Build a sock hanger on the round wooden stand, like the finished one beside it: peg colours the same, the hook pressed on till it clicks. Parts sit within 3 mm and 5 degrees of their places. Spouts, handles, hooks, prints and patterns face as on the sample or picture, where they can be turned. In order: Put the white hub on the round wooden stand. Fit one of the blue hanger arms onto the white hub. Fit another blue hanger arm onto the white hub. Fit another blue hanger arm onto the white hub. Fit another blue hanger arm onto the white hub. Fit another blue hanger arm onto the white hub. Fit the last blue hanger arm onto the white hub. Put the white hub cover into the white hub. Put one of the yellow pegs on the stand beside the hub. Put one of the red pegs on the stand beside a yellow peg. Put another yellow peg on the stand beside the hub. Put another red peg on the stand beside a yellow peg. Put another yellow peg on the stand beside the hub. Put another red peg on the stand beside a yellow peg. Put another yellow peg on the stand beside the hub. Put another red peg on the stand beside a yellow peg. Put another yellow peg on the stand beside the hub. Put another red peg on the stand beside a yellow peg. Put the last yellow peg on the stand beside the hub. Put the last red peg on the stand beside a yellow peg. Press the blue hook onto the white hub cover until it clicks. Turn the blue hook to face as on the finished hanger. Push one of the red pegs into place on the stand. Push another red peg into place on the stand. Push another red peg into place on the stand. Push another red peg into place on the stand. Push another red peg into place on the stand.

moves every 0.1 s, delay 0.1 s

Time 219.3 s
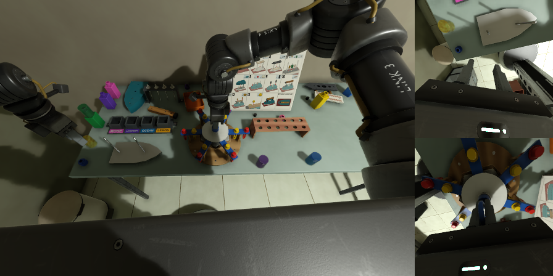C557 R508628345500600500501500600007e562531335 L393607316500600500590500457044e353522274

R500500500500500500500
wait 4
R501500500500499500500
hold
R501500500500498500500
R501500500500497500500
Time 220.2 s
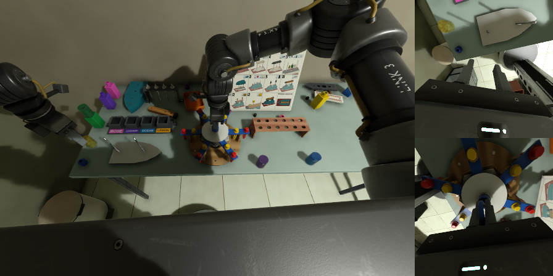C557 R508628345500600500501500600007e562531335 L393607316500600500590500457044e353522274

hold
R500500500500498500500
hold
hold
